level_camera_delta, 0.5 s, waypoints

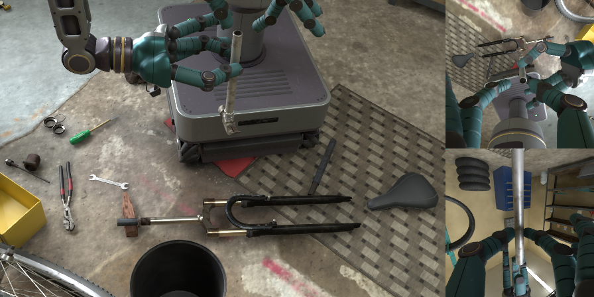R 70 756 913, 99 10 10, -10 -1 99, 15, tips 0 -24 231, 37 125 232, 0 19 234, -37 142 224. L 89 628 907, 1 100 0, -100 1 6, 42, tips 0 36 232, 37 -161 209, 0 -34 235, -37 -161 210. Camera 1402, 5 76 65, 100 -7 0

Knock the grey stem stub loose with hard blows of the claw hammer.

R501499500500500499485t500518493i500500500m500473487r500501500 L498547500499500501499t500500500i500496496m500500500r500494495
